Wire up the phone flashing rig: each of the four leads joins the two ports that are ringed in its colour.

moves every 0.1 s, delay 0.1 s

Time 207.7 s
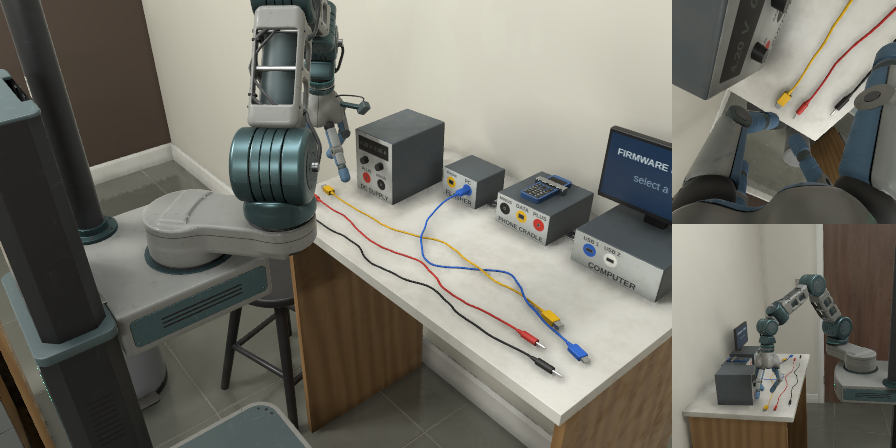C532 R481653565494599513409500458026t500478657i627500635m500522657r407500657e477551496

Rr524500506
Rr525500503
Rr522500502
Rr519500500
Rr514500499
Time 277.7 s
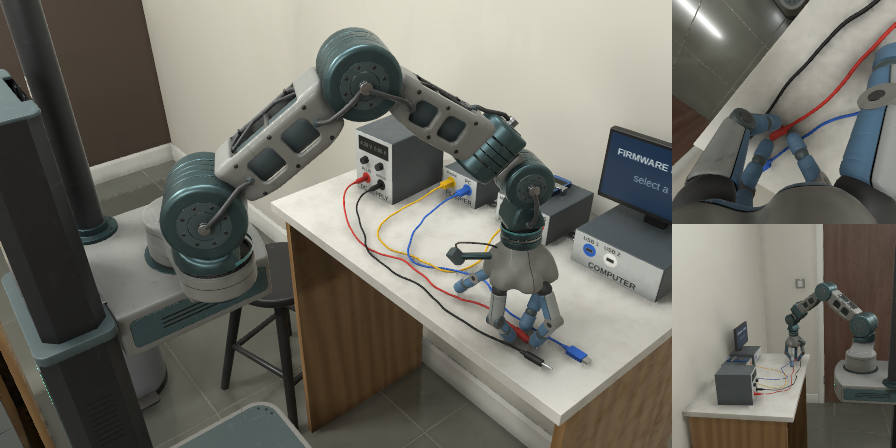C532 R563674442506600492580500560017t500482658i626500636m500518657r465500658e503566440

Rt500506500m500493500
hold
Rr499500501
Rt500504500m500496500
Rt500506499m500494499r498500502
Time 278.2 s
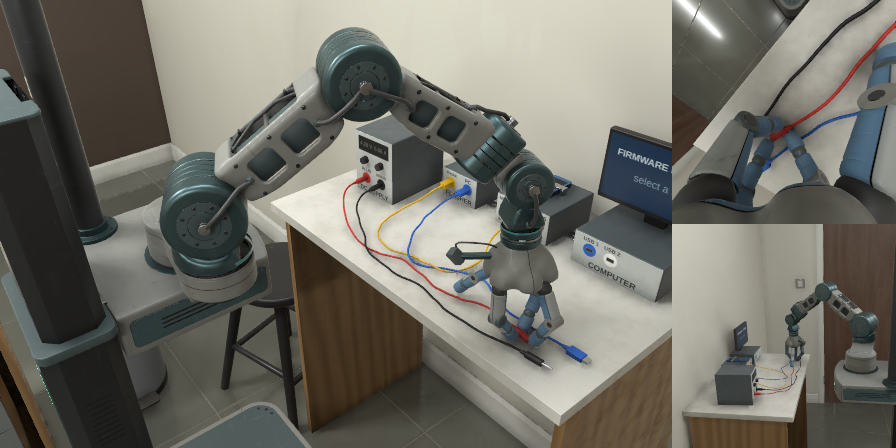C532 R563674442506600492580500560009t500486658i626500636m500514658r466500657e503566440

Rt500507498m500492498
Rt500508496m500490496
Rt500509495m500488495
Rt500509493m500487492r502500499
hold
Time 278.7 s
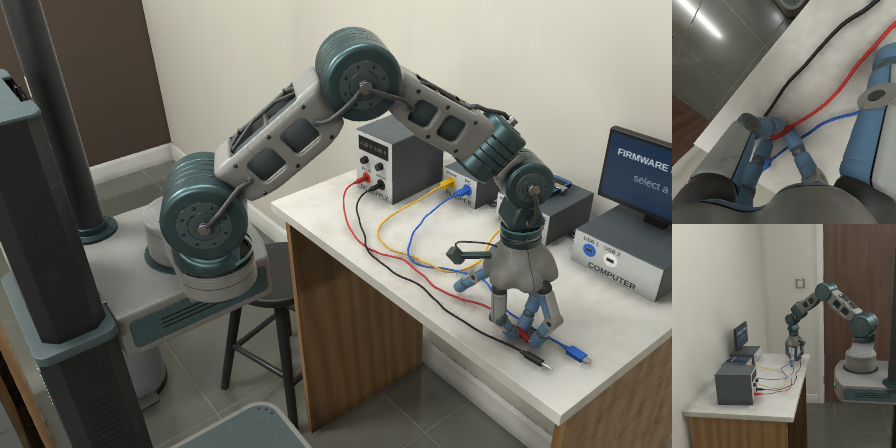C532 R563674442506600492580500560007t500488658i626500636m500514659r464500659e502566440

Rt500500499m500497497r501500499
Rm500495497
Rt500501501m500493496
Rt500503501m500491495r500500499
R500499500500499500500t500511494i496500504m500483491r446500501
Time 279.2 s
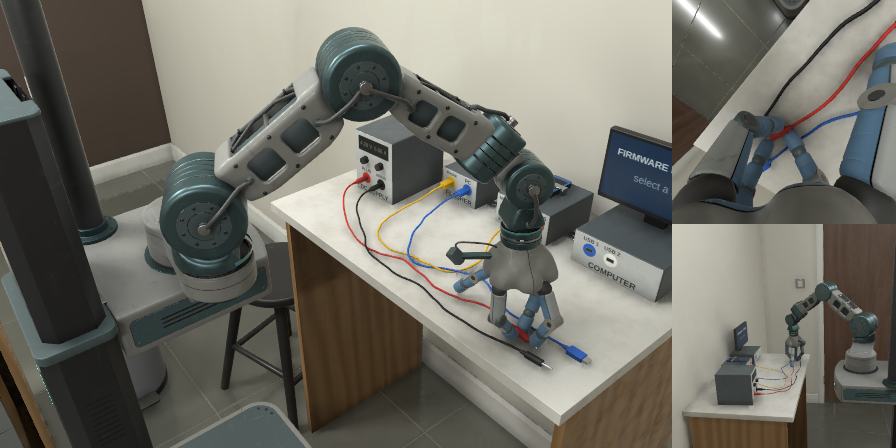C532 R563674442506600492580500560008t500486658i626500636m500513658r465500658e503566440

R500495500500497499500t500525482i494500506m500465474r418500486
R500488500499494496500t500536469i494500506m500452454r431500489
R499480500499490494500t500535470i493500506m500451451r468500490
R499475503498486493500t500533473i493500506r498500500
R500476506498484492500t500532475i493500505r504500502
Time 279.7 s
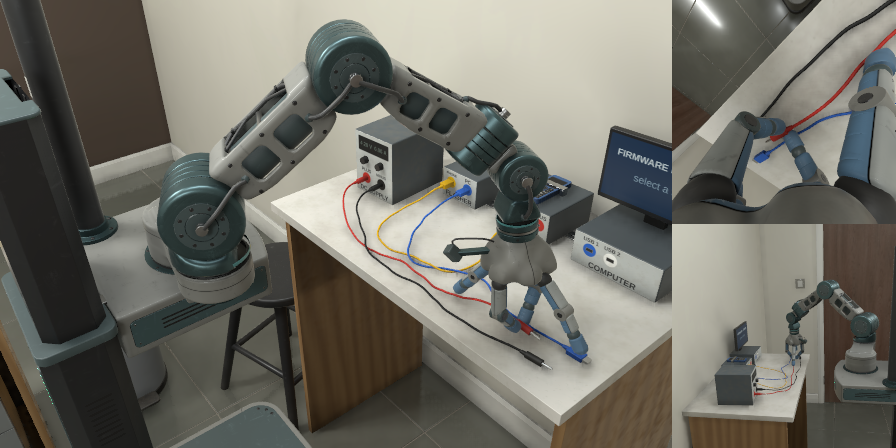C532 R563668442513599492572496569004t500490655i619500643m500513657r392500651e496561439

R501480512498484491500i493500505r504500502e476489500
R501486518498484491500i493500505r503500501
R502491523498484491500i493500505r504500502
R503496527498484492500i493500505r505500502
R503497530498484492500
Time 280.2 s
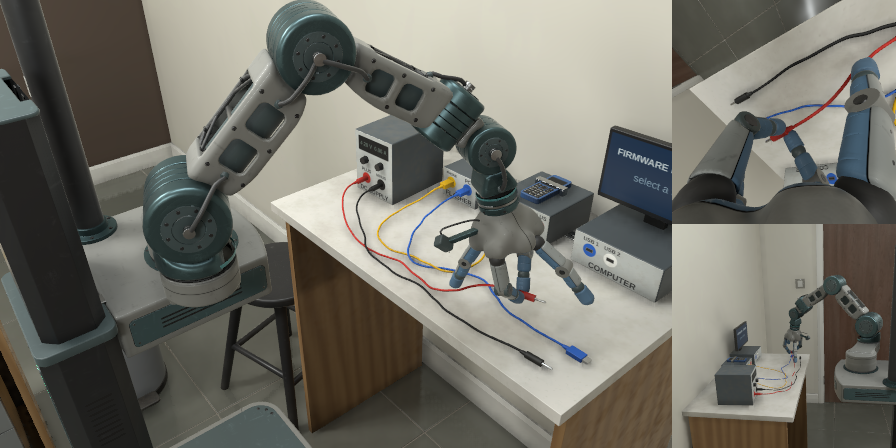C532 R565660451530595495548490587004t500490655i609500650m500513657r398500654e487556441

R503498531498483491500i498500501r503500502
R503498531498483491500t500532474i502500499r502500501
R503498530498484492500
R503498528499484494500i500500499
R504498526500483499500i501500499
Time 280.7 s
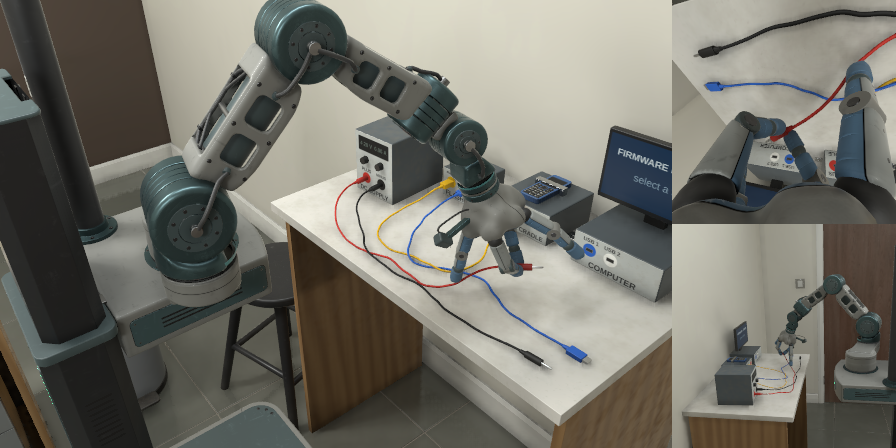C532 R567659467545589502518489598004t500490655i608500651m500513657r403500656e485555446

R504499524500482503500
R504499524501481504500i495500502
R504498524501481504500
R504497523501482504500
R504498524501482504500i493500503
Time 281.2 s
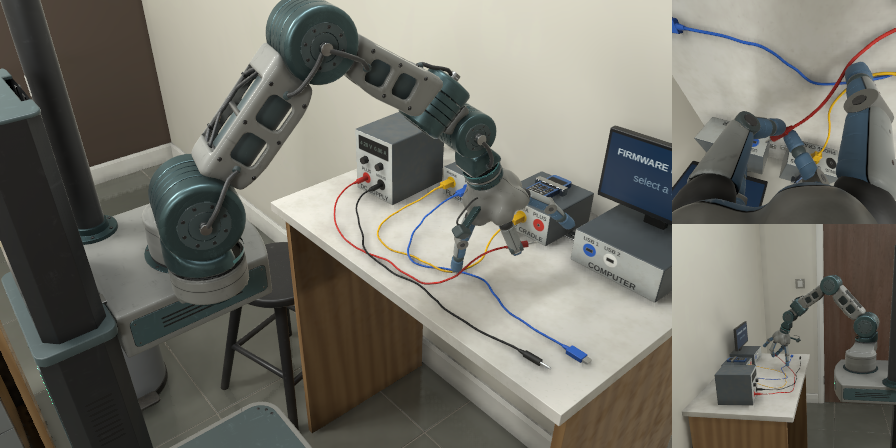C532 R569658480537591517485488598004t500490655i603500653m500513657r403500656e491557447

R504499524500482504500e514510504
R504499523500482504500
R505501521501482505500
R507505519501482505500
R509512515501482504500
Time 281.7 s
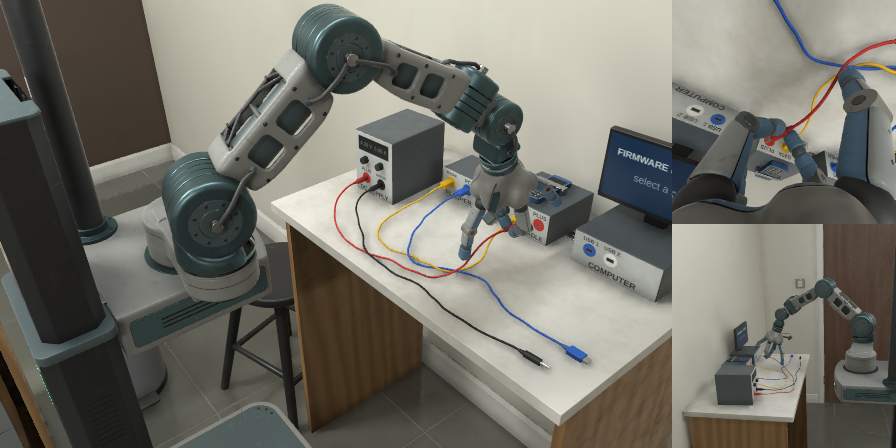C532 R571658492522594527455485588004t500490655i598500655m500513657r403500656e500563450

R508514510501485503500
R504508504500491502500
R501502501
hold
R501500499501501499500
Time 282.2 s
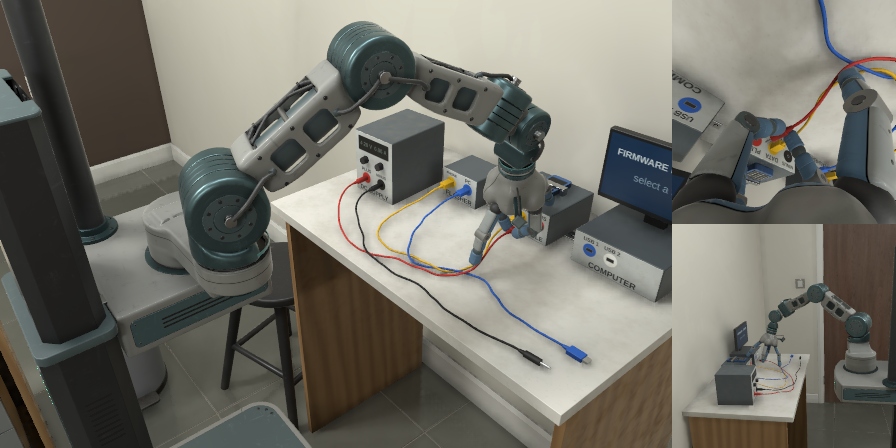C532 R573662496513594531440483578004t500490655i597500655m500513657r403500656e507567451

hold
R500499500500500500500
hold
hold
Rt500531477i505500498r494500497
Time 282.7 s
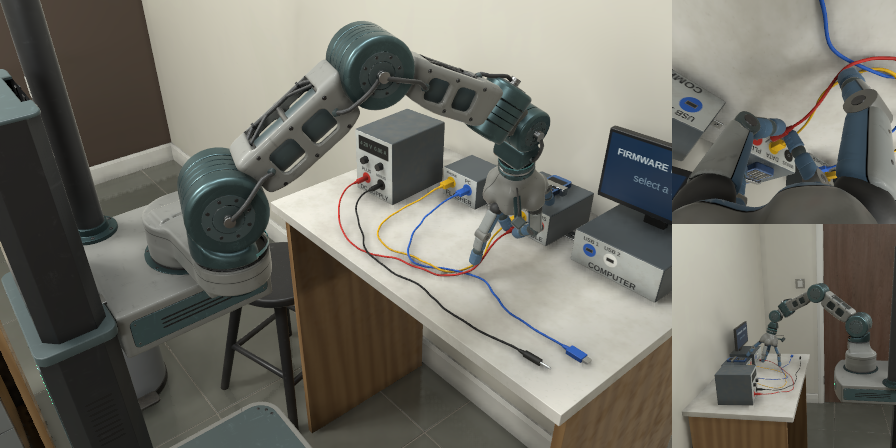C532 R573662496513594531440483578004t500490655i598500655m500513657r403500656e507567451

Ri520500488r481500488
Ri522500486r479500487
Ri521500485r480500486
Ri514500488r486500489
hold
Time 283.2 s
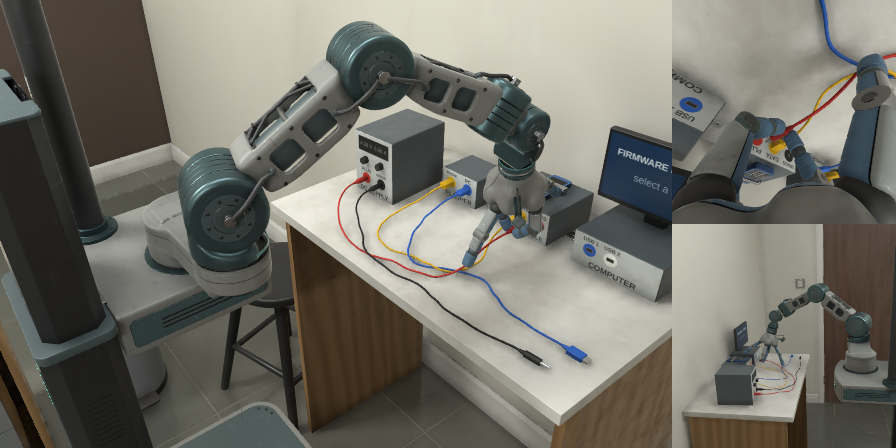C532 R573662496513594531440483578004t500490656i620500641m500512657r381500643e507567451

hold
Rr498500498
hold
hold
R502506502499499500500
R505511504499498500500
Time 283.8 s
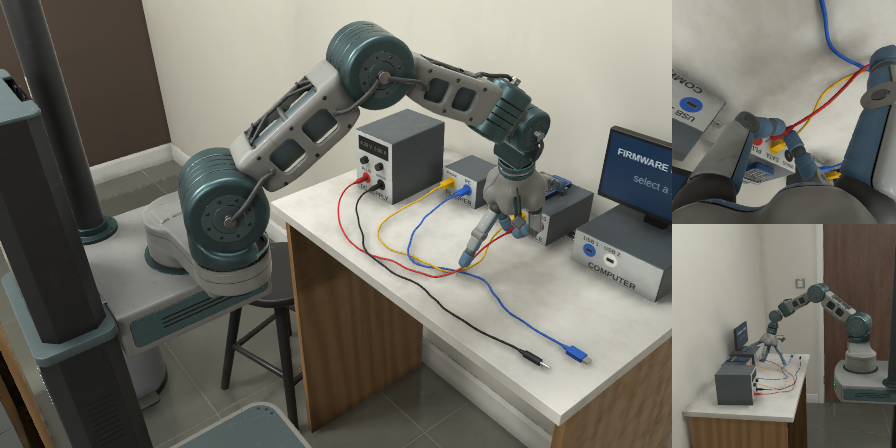C532 R573662496513594531440483578004t500490656i623500638m500512657r375500637e507567451

R510513508499498500500
R514512511499498500500
R514507511
R512503509
R509500507
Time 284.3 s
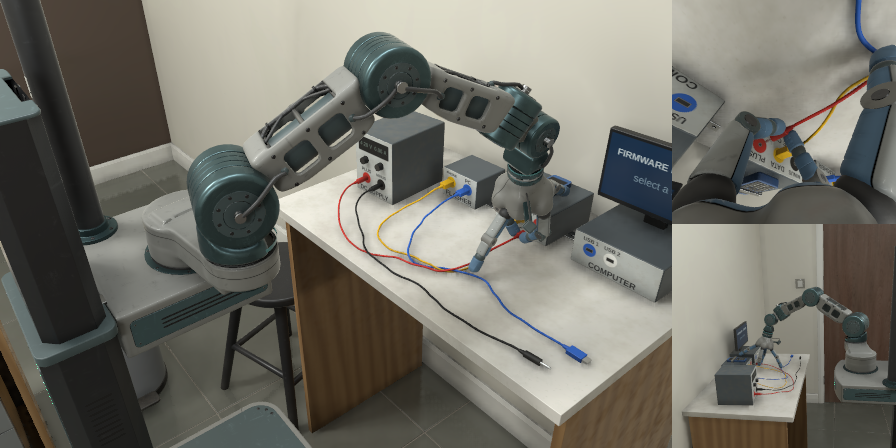C532 R579668501512595530438484577004t500490656i623500638m500512657r375500637e514573456

R507500506
hold
hold
R501499501
hold
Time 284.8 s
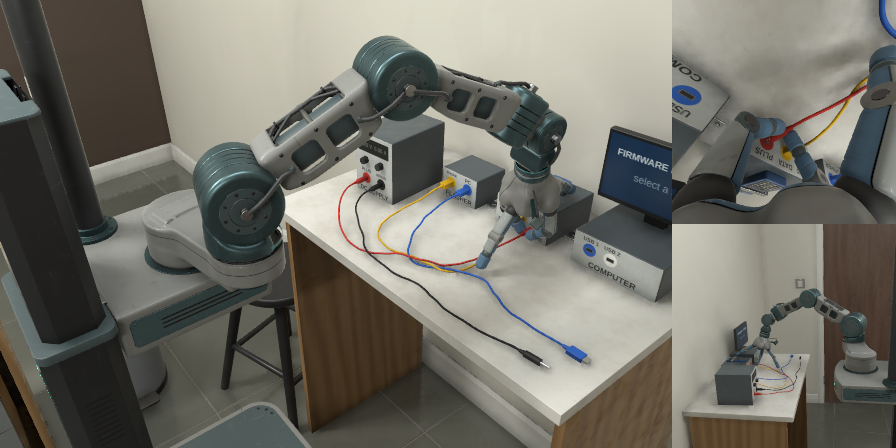C532 R581668502512595530438484577004t500490656i623500638m500512657r375500637e515574457

hold
R503500503
R506500506
R509500507
R510499508
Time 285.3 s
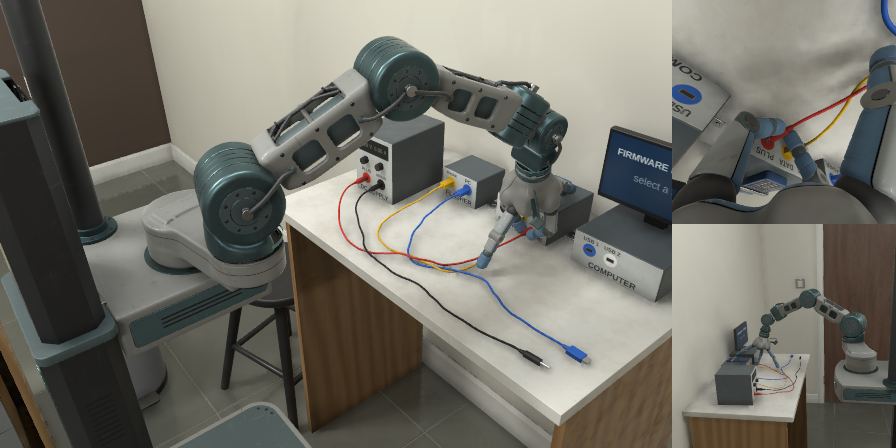C532 R582667503512595530438484577004t500490656i623500638m500512657r375500637e516575458

R510500508
R511500509
R511500509
hold
hold
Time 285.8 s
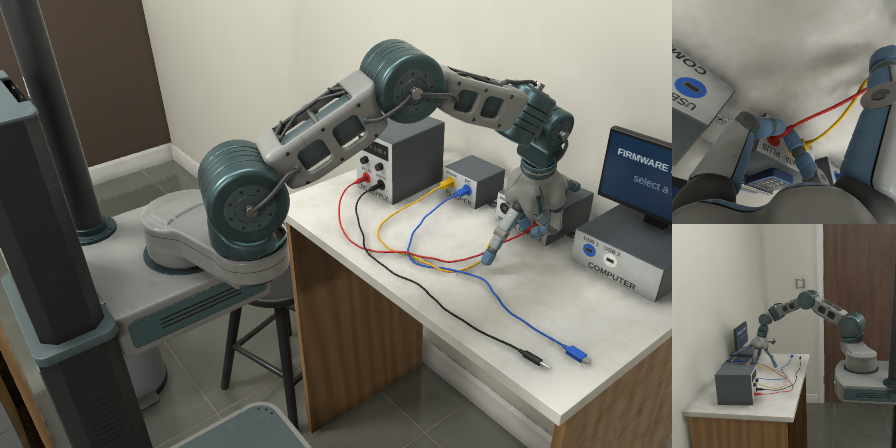C532 R584667504511595529438483577004t500490656i623500638m500513657r375500637e518576459

hold
R504501504
R502501502
R500501501
R498501500e496502497
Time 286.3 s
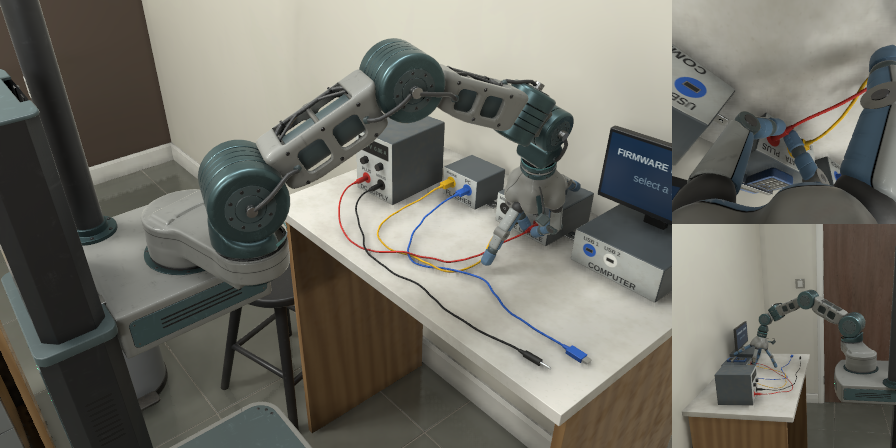C532 R584667504512595530438484577004t500490656i623500638m500512657r375500637e517575458

R498501500
R498501500
hold
hold
R499501501t500517490i501500499m500470480
R500501502t500499500i501500500m500499500
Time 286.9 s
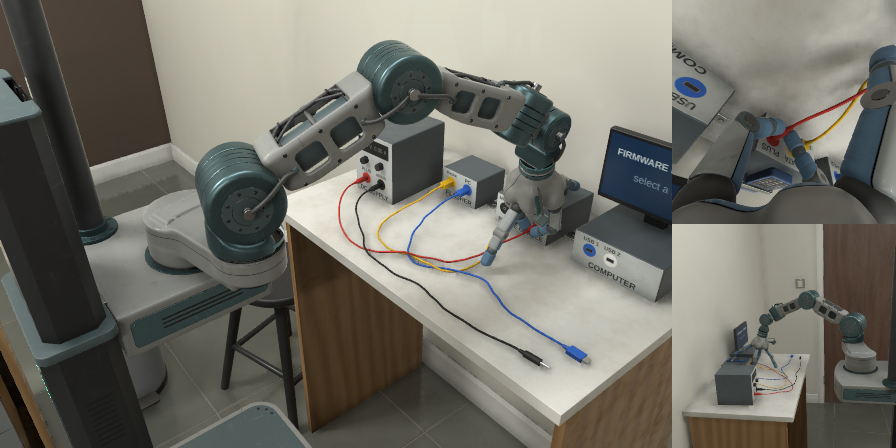C532 R584667504513595530438484577004t500489656i623500638m500513657r375500637e516576458

Rt500498500i501500500m500502500
R500500501t500496500i499500500m500504500
R500500501t500494500m500506499
Rt500493501i499500500m500506499r500500501
R499494498i501500500m500504500
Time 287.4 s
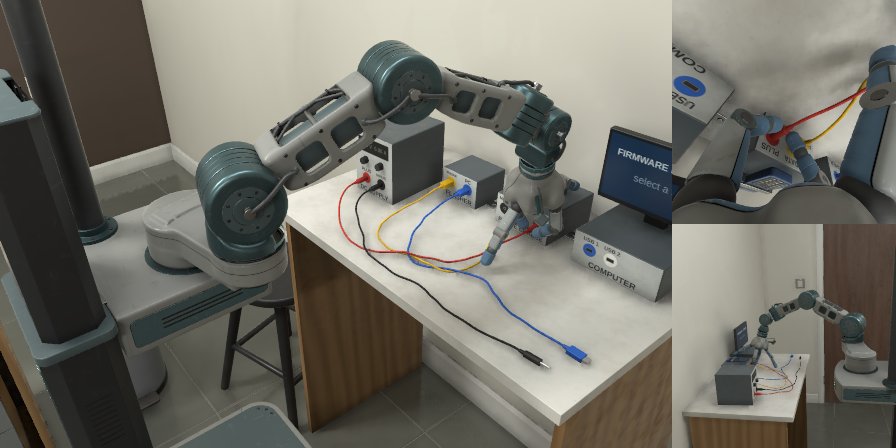C532 R584667505512595530438484577018t500482656i622500639m500519657r375500637e517576458

R498487495t500498501i500500501r501500501
R494481493i500500501
R490477491i501500500
R484473488
R480472487m500499500
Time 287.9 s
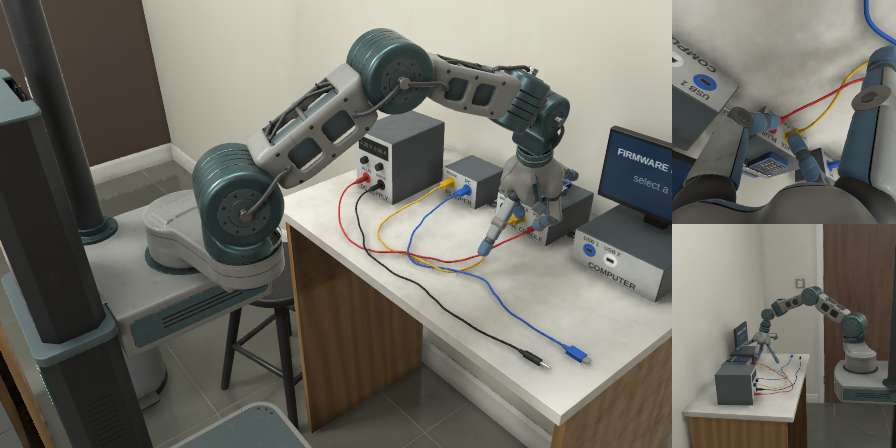C532 R580657501513595530438484577022t500480657i624500638m500521658r376500638e511568454

R485481492
hold
hold
R500501500
hold
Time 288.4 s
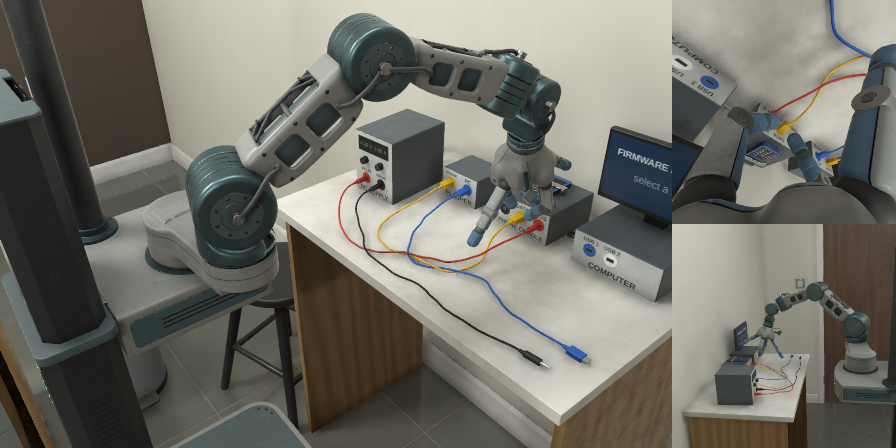C532 R576652499512595530438484577021t500480657i624500638m500520658r376500638e507565452

Rt500502500i503500497m500498500r514500511
Rr521500515
Rr520500514
Rr522500512
Rr523500511
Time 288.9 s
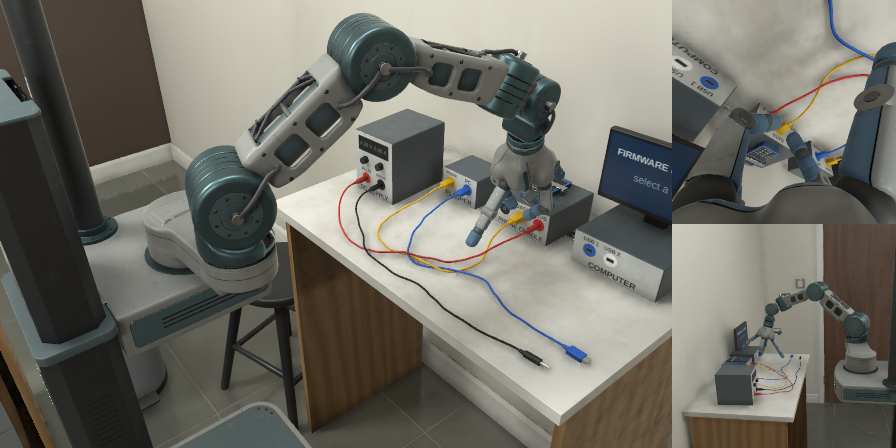C532 R576652498512595530438484577017t500482657i627500635m500518658r397500653e507565452

Rr524500509
Rr524500507
Rr525500506
Rr525500504
Rr521500502
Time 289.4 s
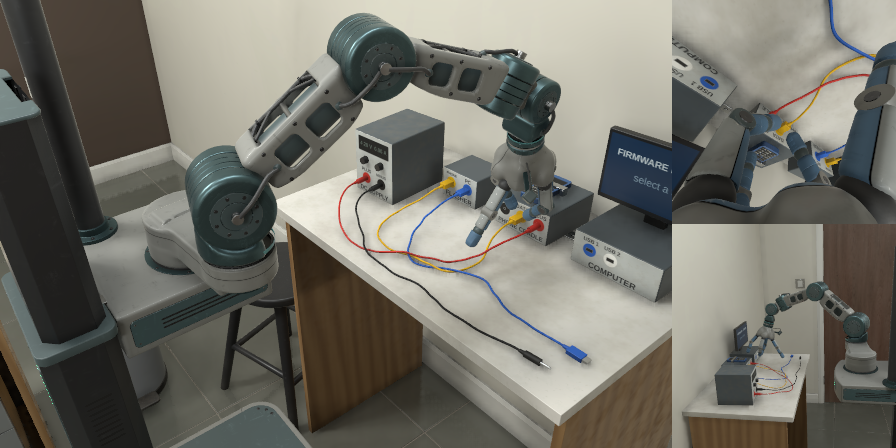C532 R576652498512595530438484577017t500482657i627500635m500518658r433500665e507565452

Rr514500500
Rr510500499
Rr508500498
R500500498500501500500r508500498
R498500489500507498500r508500498
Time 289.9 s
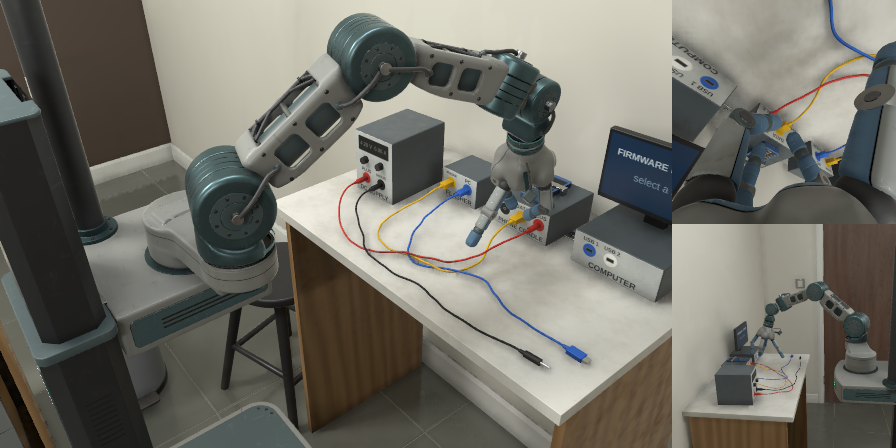C532 R576652498512595530438484577017t500482657i627500635m500518658r451500664e507565452

R496500479500514496500r508500497
R494499474499517495500r507500497
R494500474499518495500r507500497
R494501474499518495500r507500496
R494500473499518495500
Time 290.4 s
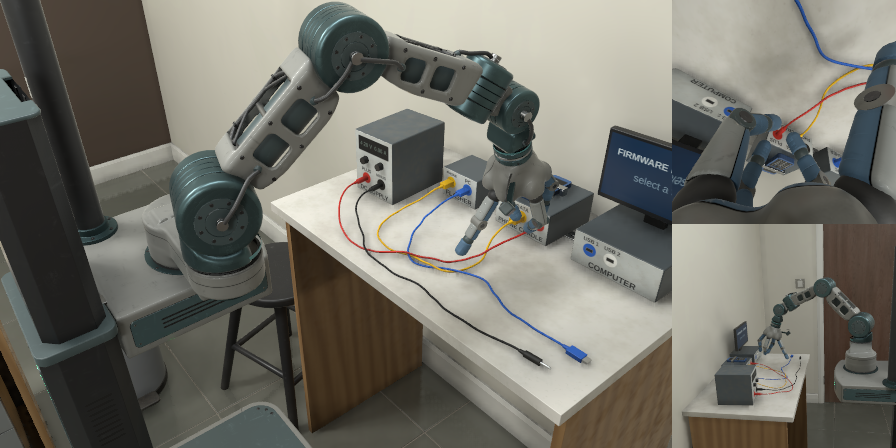C532 R574653486528593523462489592017t500482657i627500635m500518658r462500660e496559447

R494500474499518495500
R495500475499518495500e482496495
R495500474499518496500
R495500473499518495500
R495501475499518495500
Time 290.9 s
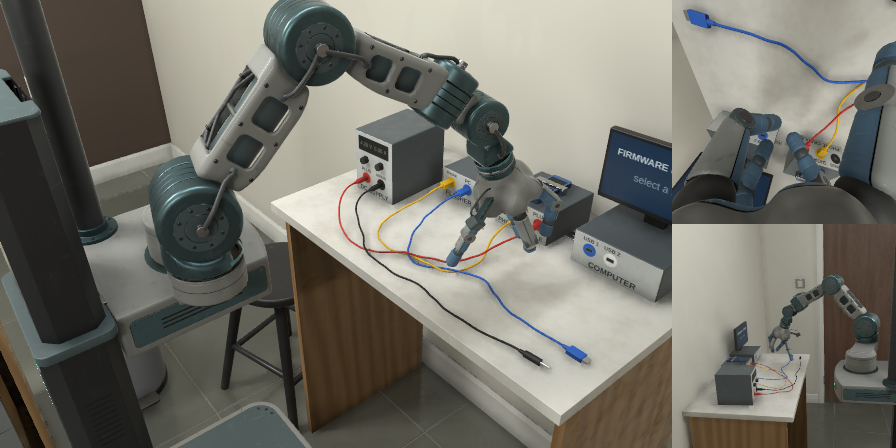C532 R571652471542590510493492599017t500482657i627500635m500518658r465500657e486555444

R495501475499518496500
R495500474500517501500
R496500473501517506500
R497500473502517508500
R497500474502516509500
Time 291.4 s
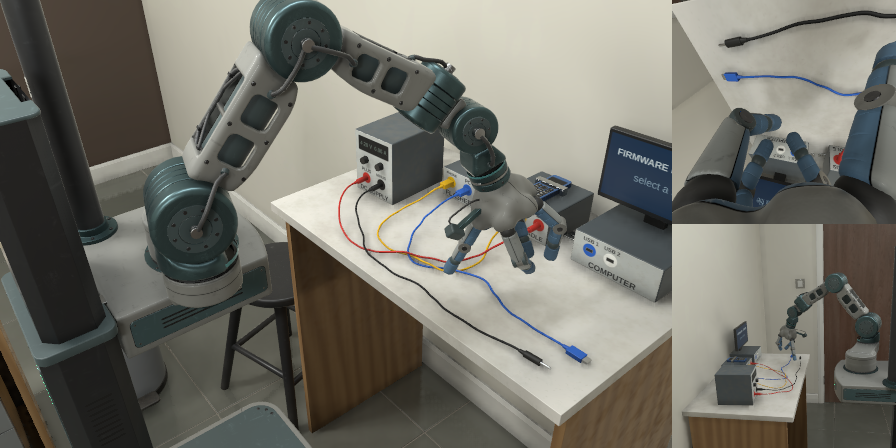C532 R569653457540592498525492596017t500482657i627500635m500518658r465500657e485554442

R496500474502516509500
R496500473503516509500
R496500473503516509500
R497500473502516509500
R497500473502516510500
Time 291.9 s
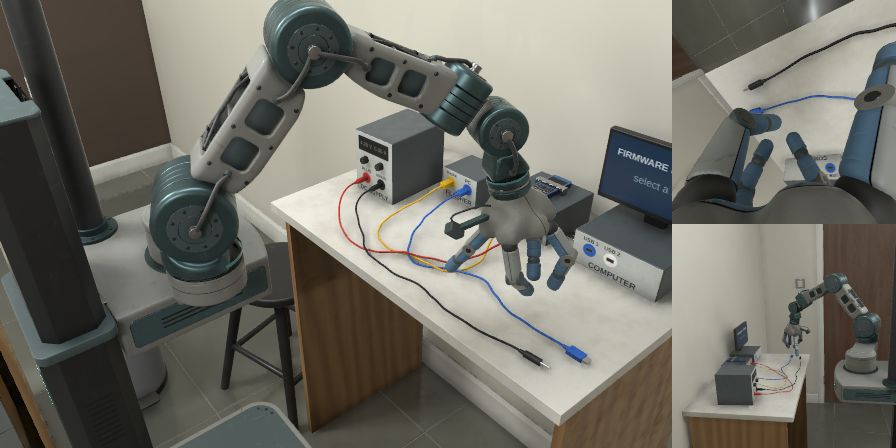C532 R566653442523597493553494584017t500482657i627500635m500518658r465500657e489555438

R497500473502516510500
R496500472502516509500
R497501475502515508500e509510489
R498500485502510505500e506507492
R499500494
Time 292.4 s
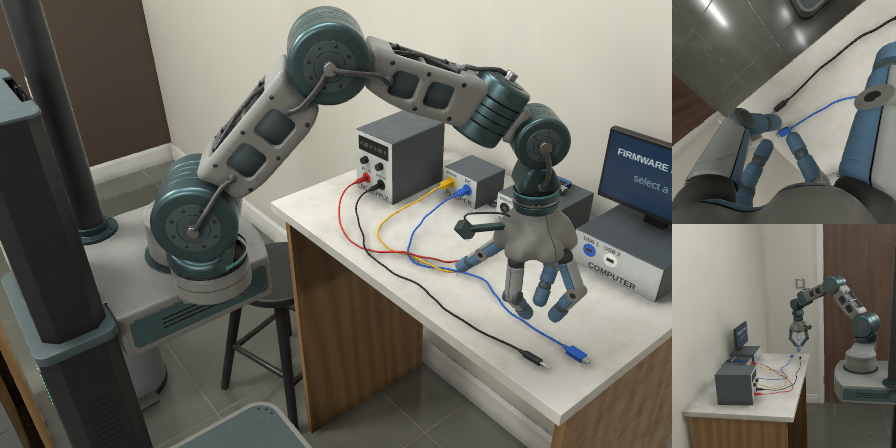C532 R564653430506600493574500567017t500482657i627500635m500518658r465500657e494558432

hold
hold
hold
R500519500
R500537500
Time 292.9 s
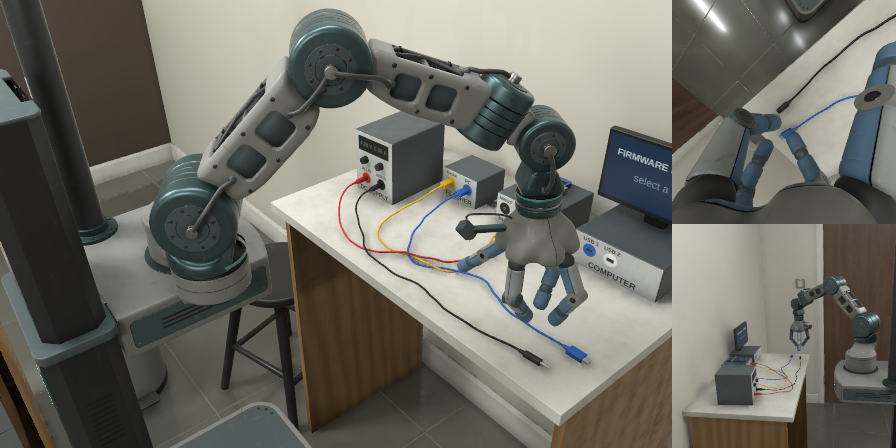C532 R564655430506600493574500567017t500482657i627500635m500518658r465500657e495559432

R500541500
R500534501
R499526501
R500519500
R501512499
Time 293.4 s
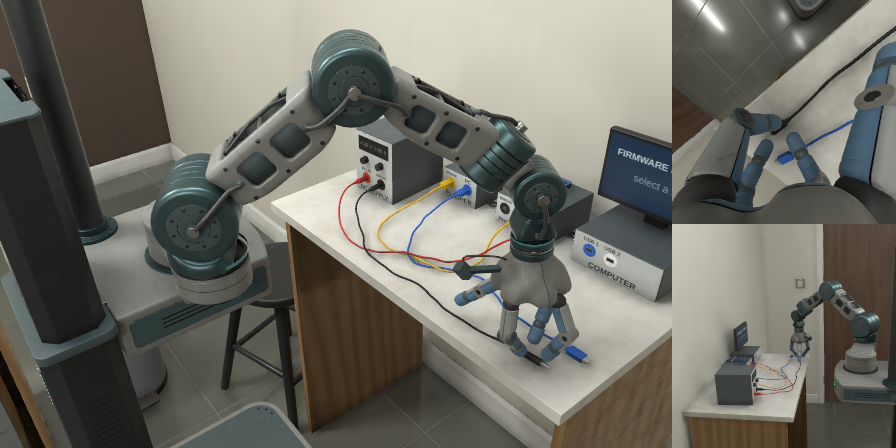C532 R564672430506600493574500567017t500482657i627500635m500518658r465500657e501566433

R501507499
hold
Rr501500500
hold
Rr502500501
hold
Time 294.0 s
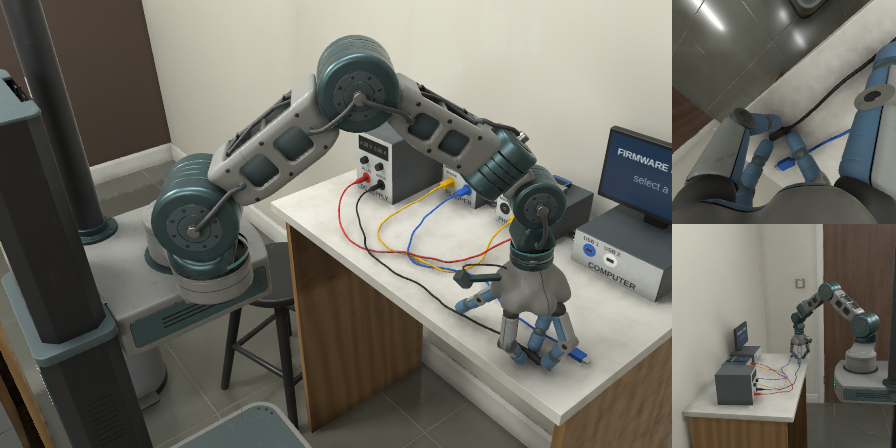C532 R564674430506600493574500567017t500482657i627500635m500518658r465500658e502567433

Rt500506500m500494500
Rr501500500
Rr501500499
Rt500504500m500496500r501500498
Rt500506499m500494498r501500497
Rt500507498m500492497
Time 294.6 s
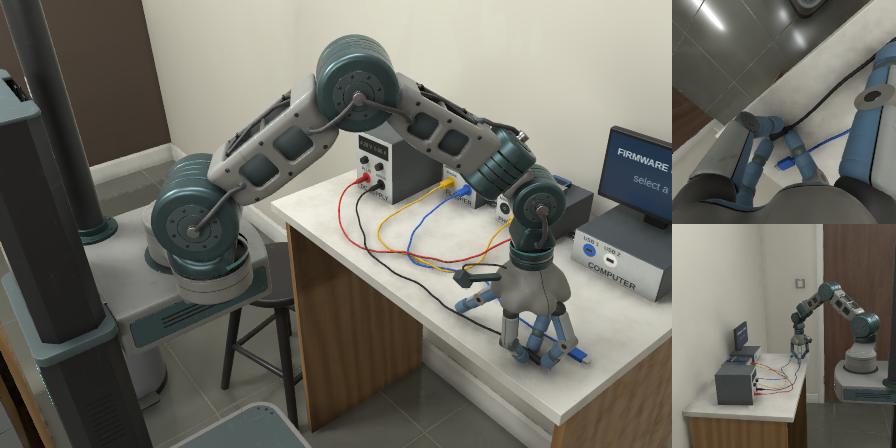C532 R564674430506600493574500567008t500487659i627500635m500514659r466500657e502566433

Rt500508497m500490496
Rt500508496m500487494r499500501
Rt500509494m500485492r499500502
hold
hold
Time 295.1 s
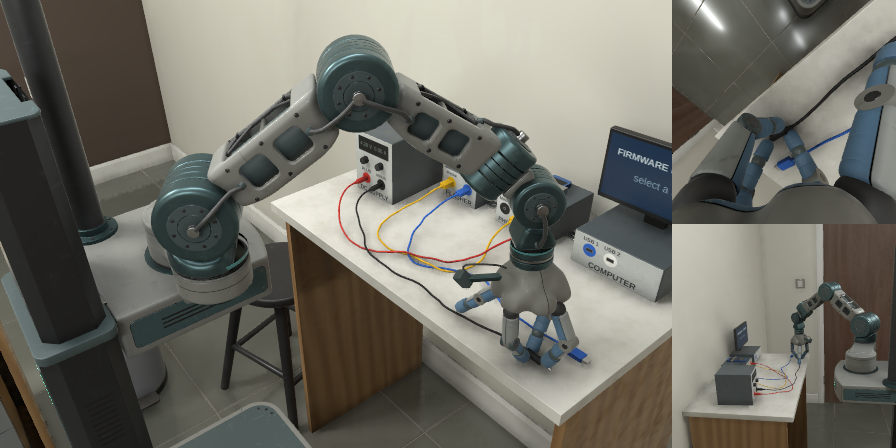C532 R564674430506600494574500567007t500488658i627500635m500514659r465500657e502566433

hold
Rt500501500m500497498
R500500500499499500500t500506497i497500503m500488494r465500505
R500496500499498499500t500521487i494500506m500467477r416500485e495500500
R500489500499496498500t500533475i493500507m500452457r426500488
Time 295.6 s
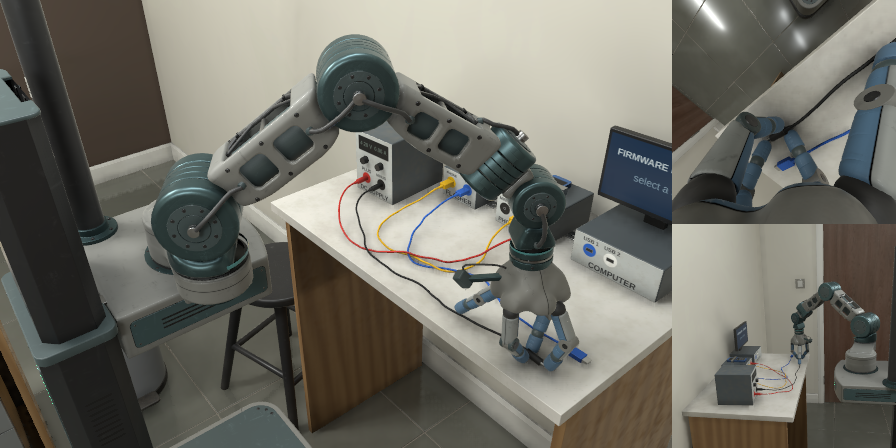C532 R564674430507599493573500568006t500488658i625500637m500513658r435500662e501566433

R499479501499492496500t500536470i493500506m500449448r458500488
R499474505499487494500t500535471i493500506r495500498
R498474513498484492500t500534473i493500505m500449448
R497478521498484491500t500532474i493500505r507500504
R496485531498483491500i493500505r506500503
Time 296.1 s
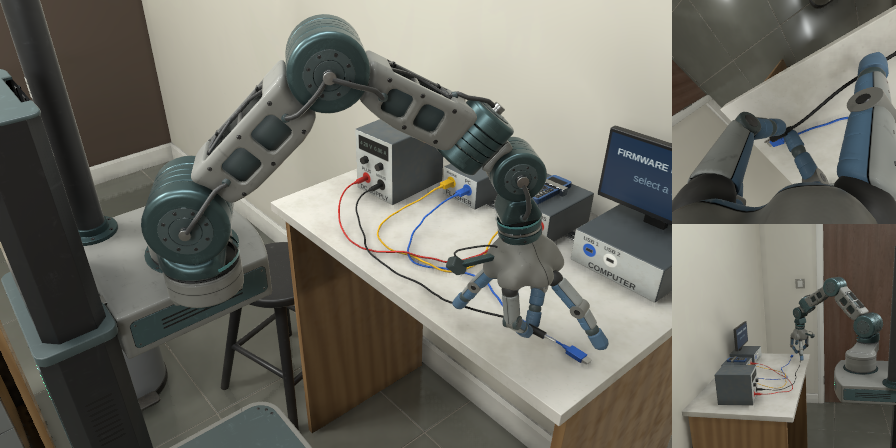C532 R564662435520598493556495583004t500490656i614500646m500513658r396500653e491558434

R496493537498483492500i493500505
R496497542497483492500t500533473i493500505r504500502
R496498544498483491500i493500504
R495498544498482491500
R495498543498482491500e488499514
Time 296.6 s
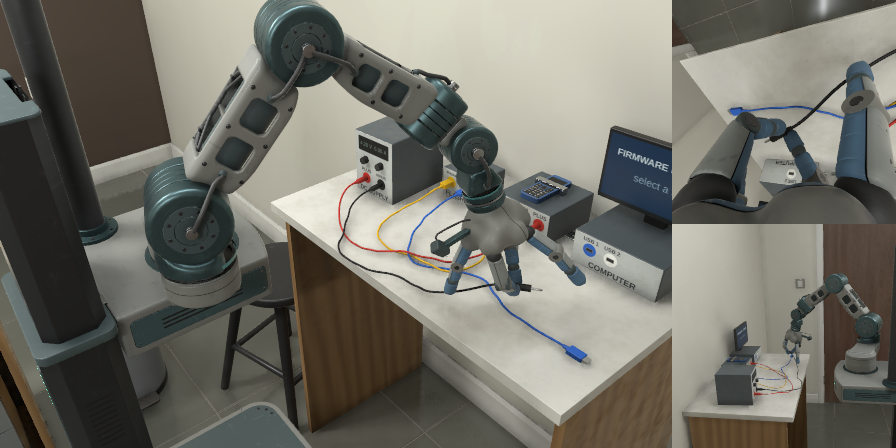C532 R562659456537593498525492596004t500490655i605500653m500513658r402500656e484554442

R495499543498483492500i496500502e490501514
R495499543497483493500i495500502
R496499543495482497500
R497499543494482501500i495500502
R497498543493482503500
